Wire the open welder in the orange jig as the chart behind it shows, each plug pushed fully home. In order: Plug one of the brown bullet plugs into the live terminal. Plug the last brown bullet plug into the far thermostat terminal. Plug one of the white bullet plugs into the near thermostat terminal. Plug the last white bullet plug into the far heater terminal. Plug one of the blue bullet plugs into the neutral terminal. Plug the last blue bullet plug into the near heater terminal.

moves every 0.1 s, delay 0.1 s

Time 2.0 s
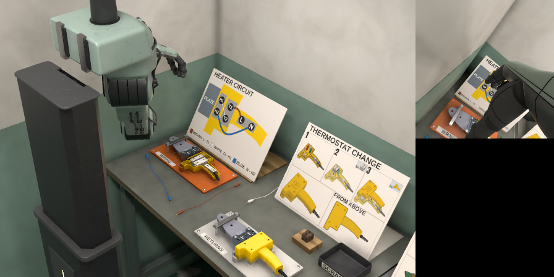C533 R466761757500600500574500567115t519487648i527625649m505626650r484626645e453753663

hold
Rm500498500
Ri497500500m500477498r500488501
Ri495500500m501448482r500451492
Ri493500499m502435455r502430465
Rm502453449r503439438
Rm502479463r504471444
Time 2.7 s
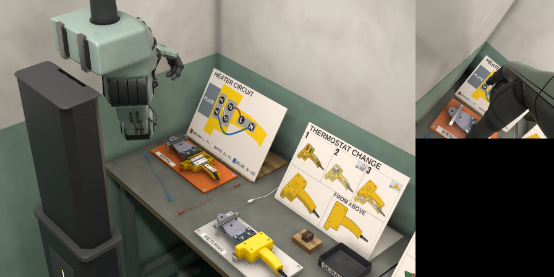C533 R466761757500600500574500567086t519487648i521622649m506563619r484564625e453753663

Rm501495486
Rm501498492
Ri500501500m500500494
R502506493500498500500t500503501i500497500
R505515482501496501500t500507501i500494500
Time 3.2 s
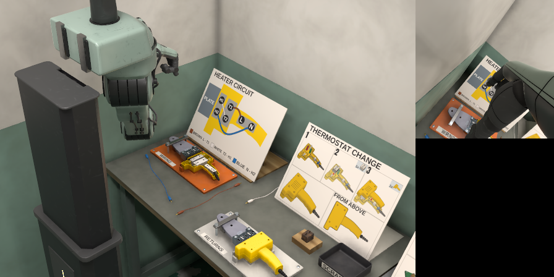C533 R466761757500600500574500567080t520487647i520621650m508552590r487548580e453753663

R509524472501494502500t500510501i500491500
R511529465501493502500t500511500i500490500
R512532462501492502500t500510500i500490500
R512533463502492502500t500510500i500489498
R511534463501492501500t500510500i500489492
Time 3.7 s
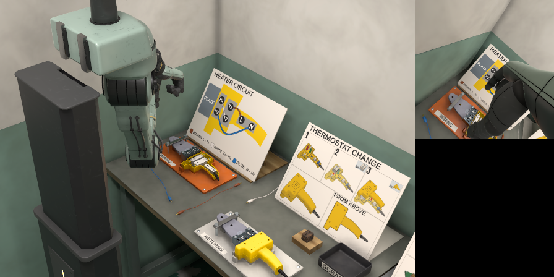C533 R472776740497600502565500576058t520502649i520606650m508553589r487548580e458767645

R511535463501493501500t500510496i501490487
R511535464501494502500t500511488i501491483
R510536465500495502500t501510484i502491488
R510537466500496501500t502508484i502491494
R510538466501497500500t502508490i502490498
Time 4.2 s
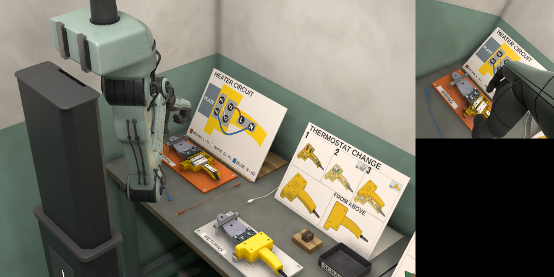C533 R477795720494600504555500583032t521519636i522588631m508553589r487548580e461778617

R510538466501497500500t501509496i501490500
R510538467500497501500t500510499i500495500
R510537468500498501500t500508500i500495500
R510537469500498500500i500496500
R508532473500498500500t500506500
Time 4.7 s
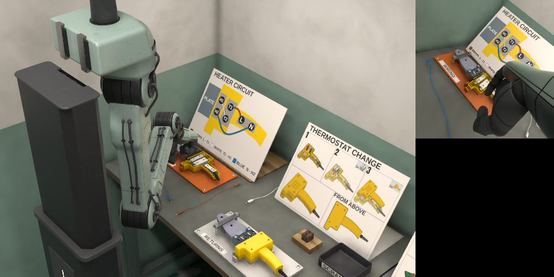C533 R483816702493600504550500586013t522532629i523577631m508553589r487548580e459781592

R506525479t500499499i500498499r500500499
R504515487t501506497i502491496m500500498r500500497
R501506495500500500500t500499500i500499500m500500501r500500499
R500501499t500503500i500501501m500500501r500500501
Rt500501500i500501501m500500501r500500501
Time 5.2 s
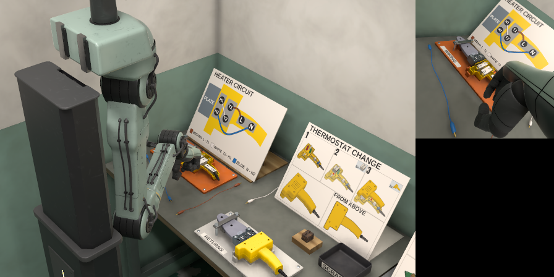C533 R485825694492600504549500587005t523537627i525570628m508553588r487548578e456780581

Rt500499501i500502501
R500503500t500501501
R500509500t500501501e500509500
R500514500e500516500
R500513500e500516500
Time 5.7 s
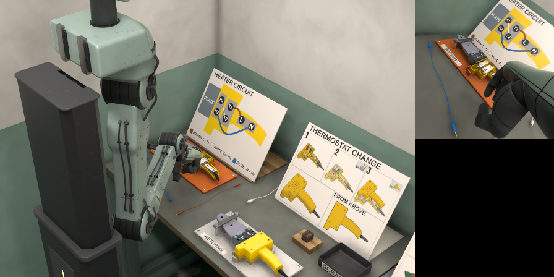C533 R485828694492600504549500587006t523538629i524574631m508553589r487548579e456782581

R500507500e500508500
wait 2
R500500500
hold
R500500500500499500500
R501501498500495501500
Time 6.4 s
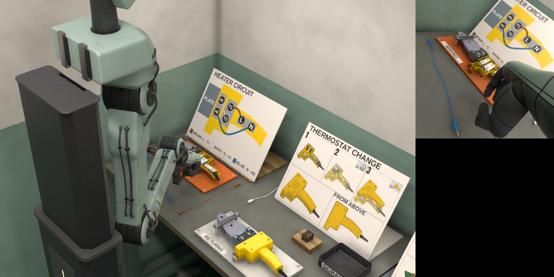C533 R485831694492600504549500587006t523538629i524574631m508553589r487548579e456786581

R502502496500491503500
R503503495500487505500
R503504494501484505500
R504504494501483505500
R504503494500482506500
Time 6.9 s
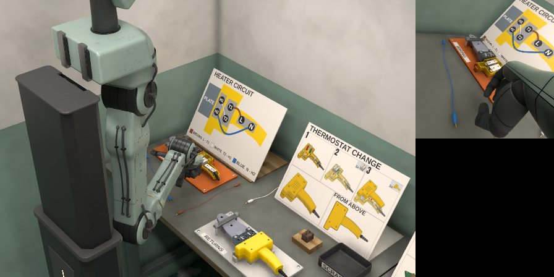C533 R486832692486599502531502595006t523538629i524574631m508553589r487548579e454786582

R504503494499482506500
R503504493499482506500
R503504493498483506500
R503504493497483505500
R504504494497482505500
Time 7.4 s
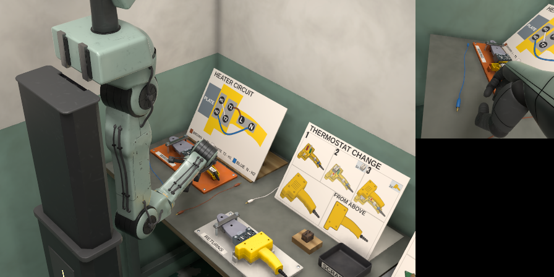C533 R487834688476597495497505600006t523538629i524574631m508553589r487548579e457786590

R504504493497482505500
R505504491497482505500
R505504488498482504500
R506505485498483503500
R506507483498483502500
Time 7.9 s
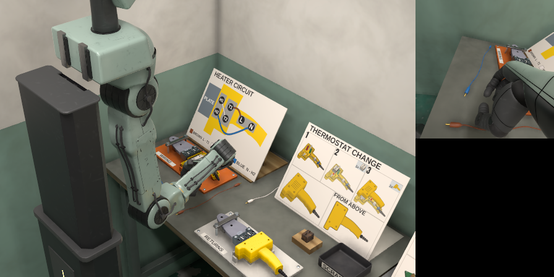C533 R489837682472594482463507593006t523538629i524574631m508553589r487548579e466786601

R505511486497485502500
R504514491497489501500
R503510496498494501500
hold
R500500500
